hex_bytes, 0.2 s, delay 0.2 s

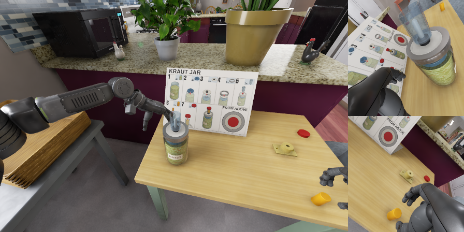R 451 433 144, 0 100 0, 14 0 99, 43, tips 15 17 125, 23 75 125, 6 75 125, -10 40 66, -22 39 59. L -82 405 411, 0 100 -2, -95 -1 -32, 96, tips 15 12 123, 21 -106 124, 4 -106 125, -13 -106 122, -28 -105 102. Base. Camera 511, -2 65 76, 100 3 0

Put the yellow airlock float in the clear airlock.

8078258B38008008008C6800800800800800800800800800800800800800800800800800800800800800000800800800800800800800800800800800800800800800800800800
